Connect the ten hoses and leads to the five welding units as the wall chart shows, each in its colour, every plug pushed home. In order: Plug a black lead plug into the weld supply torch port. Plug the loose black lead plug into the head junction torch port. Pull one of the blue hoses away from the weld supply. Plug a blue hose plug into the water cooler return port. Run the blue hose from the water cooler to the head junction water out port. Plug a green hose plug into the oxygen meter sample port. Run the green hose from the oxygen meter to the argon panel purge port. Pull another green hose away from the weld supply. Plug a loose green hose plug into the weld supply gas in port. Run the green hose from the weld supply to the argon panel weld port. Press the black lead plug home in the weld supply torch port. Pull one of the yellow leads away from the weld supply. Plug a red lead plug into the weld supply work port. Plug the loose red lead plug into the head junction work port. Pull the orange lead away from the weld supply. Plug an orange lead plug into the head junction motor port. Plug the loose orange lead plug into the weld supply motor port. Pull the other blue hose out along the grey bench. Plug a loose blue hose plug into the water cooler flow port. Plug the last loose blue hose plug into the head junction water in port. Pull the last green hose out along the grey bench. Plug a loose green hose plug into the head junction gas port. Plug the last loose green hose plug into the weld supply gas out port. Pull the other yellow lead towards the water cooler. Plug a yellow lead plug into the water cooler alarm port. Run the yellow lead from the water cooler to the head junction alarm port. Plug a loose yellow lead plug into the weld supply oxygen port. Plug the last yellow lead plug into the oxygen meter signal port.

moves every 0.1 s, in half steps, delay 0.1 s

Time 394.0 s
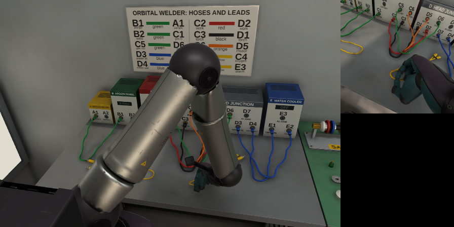C532 R514683419460591507516500599000t518537606i519551608m507544565r490542558l478541553e509555371

R534406532i501495497r500501499l500501499
R543384540r500500499
R550372547
R555368551
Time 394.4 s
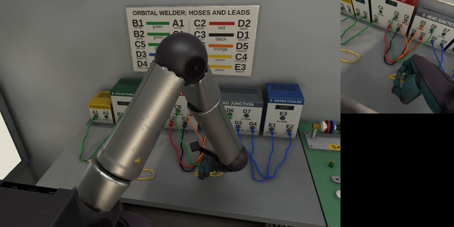C532 R519671423460591507516499599000t518538606i519551608m507545563r490543557l478542551e502548370

R558368554m500500499
R561372557
R563376558
R563384561e486498517
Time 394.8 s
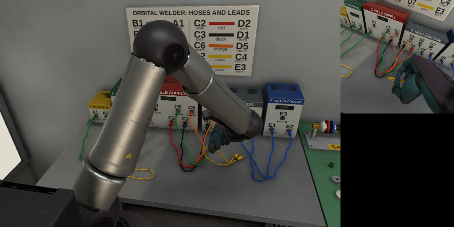C532 R528650432460591507516499599000t518538606i519551608m507545563r490543556l478542551e494543368

R564394559
R561408557
R559418556
R558426554
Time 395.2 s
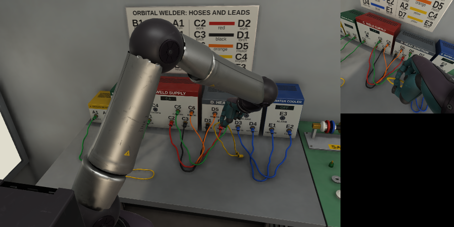C532 R538633442460591507516500599000t518538606i519551608m507545562r490543556l478542551e492543371

R559428553500500500500
R557430552
R555430551
R550426547
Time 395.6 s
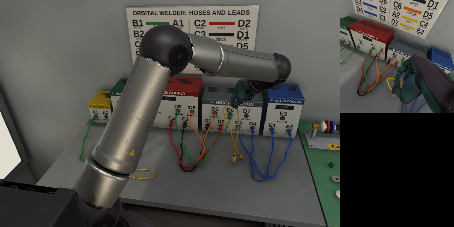C532 R548621451460591506516500599000t518538606i519551608m507545562r490543556l478542551e497547376

R544422543
R536418533
R523416523
R514418512
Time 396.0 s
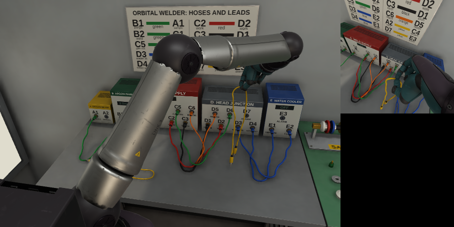C532 R556609458460591506515500599000t518538606i519551608m507545562r490543556l478542551e502553380

R507426504
R502440501
R498462499
hold
